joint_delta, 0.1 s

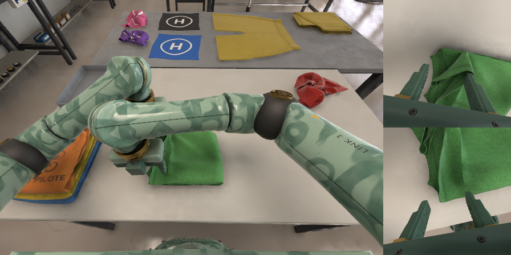R joints 80 -10 -89 93 116 -125 146, 333 111 82, 0 -8 -100, 0 -100 8, 58. L joints 59 26 -52 106 113 -139 -64, 464 115 83, 0 -9 -100, 2 -100 9, 58. Torso joints 290. Base. Head 0 54. Camera 159 0 516, 59 0 -81, 0 -100 0

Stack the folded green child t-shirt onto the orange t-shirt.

L507499501504517487516500 B500500500
